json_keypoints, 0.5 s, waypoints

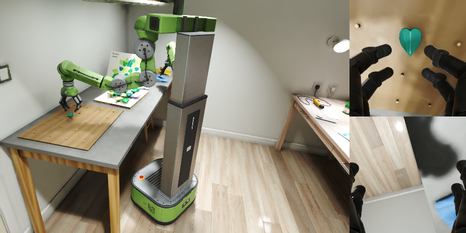R 410 -429 135, 0 1 -100, 97 24 0, 126, tips 18 -74 147, 18 74 147, -18 74 147, -18 -74 147. L 407 491 80, 0 -1 -100, 78 63 -1, 43, tips 18 29 147, 18 -30 146, -18 -29 146, -18 29 146. Base. Camera -820 1069 714, 53 -72 -45, -77 -63 10
{"right": {"points": [409.8, -429.7, 255.3, 338.9, -446.3, 135.2, 480.9, -411.9, 135.5], "thumb": [18.4, -73.8, 146.7], "index": [18.4, 73.7, 146.7], "middle": [-18.4, 73.7, 146.7], "ring": [-18.4, -73.7, 146.7]}, "left": {"points": [407.2, 491.9, 199.9, 431.5, 510.2, 79.6, 382.7, 470.9, 80.1], "thumb": [18.4, 29.1, 146.9], "index": [18.4, -29.6, 146.4], "middle": [-18.4, -29.0, 146.4], "ring": [-18.4, 29.3, 146.4]}, "base": [0.0, 0.0, 0.000]}

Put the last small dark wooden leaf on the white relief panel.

{"right": {"points": [410.3, -429.6, 255.2, 339.0, -447.0, 135.5, 480.8, -411.9, 135.0]}, "left": {"points": [404.1, 500.7, 192.7, 427.7, 520.5, 72.8, 381.1, 481.1, 72.7], "thumb": [18.3, 28.5, 146.9], "index": [18.4, -28.3, 146.4], "middle": [-18.4, -28.3, 146.4], "ring": [-18.4, 29.1, 146.5]}, "base": [0.7, 0.6, 0.000]}
